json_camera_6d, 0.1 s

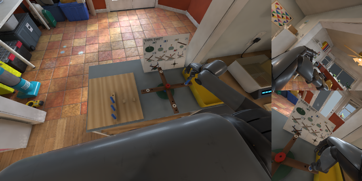R 372 -111 696, -1 44 90, 4 -89 44, 35, tips 16 21 124, 26 72 125, 6 72 125, -13 40 67. L -537 -178 101, -10 -88 47, 97 3 25, 96, tips 17 13 122, 29 -106 123, 6 -107 125, -18 -107 121. Base. Head -13 62. Camera 777, 0 -48 -88
{"right": {"position": [0.372, -0.111, 0.696], "rotation": [-0.999, -0.036, 0.007, 0.035, -0.895, 0.445], "gripper": 0.035, "thumb": [0.016, 0.021, 0.124], "index": [0.026, 0.072, 0.125], "middle": [0.006, 0.072, 0.125], "ring": [-0.013, 0.040, 0.067]}, "left": {"position": [-0.537, -0.178, 0.101], "rotation": [0.235, -0.476, -0.847, 0.967, 0.025, 0.254], "gripper": 0.096, "thumb": [0.017, 0.013, 0.122], "index": [0.029, -0.106, 0.123], "middle": [0.006, -0.107, 0.125], "ring": [-0.018, -0.107, 0.121]}, "base": [0.000, 0.000, 0.000], "head": [-0.234, 1.075]}

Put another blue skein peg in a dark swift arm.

{"right": {"position": [0.319, -0.103, 0.684], "rotation": [-1.000, 0.003, -0.013, -0.008, -0.895, 0.445], "gripper": 0.035, "thumb": [0.016, 0.021, 0.124], "index": [0.025, 0.073, 0.125], "middle": [0.006, 0.072, 0.125], "ring": [-0.013, 0.040, 0.067]}, "left": {"position": [-0.538, -0.177, 0.101], "rotation": [0.235, -0.476, -0.847, 0.967, 0.026, 0.254], "gripper": 0.096, "thumb": [0.017, 0.013, 0.122], "index": [0.029, -0.106, 0.124], "middle": [0.006, -0.107, 0.125], "ring": [-0.018, -0.107, 0.121]}, "base": [0.000, 0.000, 0.000], "head": [-0.234, 1.074]}
